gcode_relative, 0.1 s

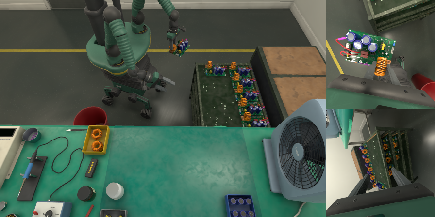R 510 -296 453, 78 28 -56, -53 -18 -83, 75. L 387 121 419, 0 -1 -100, -20 -98 1, 31. Base. Camera 764 -1012 1418, -20 48 -85, 93 36 -2

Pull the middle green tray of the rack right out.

T1 G91 G1 X-0.2 Y-0.1 Z-9.1
T2 G91 G1 X0.3 Y0.2 Z-9.3 A0.0 B0.0 C0.0 S0.0
